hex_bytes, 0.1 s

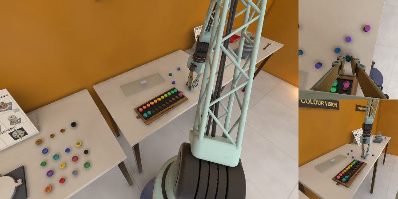R 327 741 781, 1 100 0, 58 -1 -81, 23. Camera 1645, 0 76 65, 100 0 0

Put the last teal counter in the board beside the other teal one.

75A7FC773800800800FFF
